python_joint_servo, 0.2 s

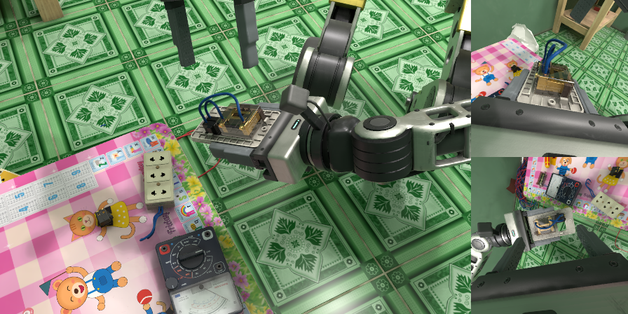R joints 35 71 -26 131 77 -76 65, 410 -239 613, 44 32 -84, -16 -89 -43, 93. L joints 66 4 -87 64 129 -40 106, 441 -204 514, -16 -89 -43, -98 18 -1, 70. Torso joints 23. Camera 802 -75 1022, -52 -18 -83, -34 94 0
right.servo_j([0.609, 1.239, -0.447, 2.280, 1.348, -1.324, 1.127])
right.gripper.move(0.093)
left.servo_j([1.160, 0.066, -1.527, 1.123, 2.255, -0.694, 1.854])
left.gripper.move(0.070)
torso.move(0.023)

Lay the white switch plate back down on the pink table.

right.servo_j([0.604, 1.220, -0.464, 2.269, 1.322, -1.319, 1.124])
left.servo_j([1.159, 0.067, -1.526, 1.124, 2.256, -0.695, 1.852])
left.gripper.move(0.066)
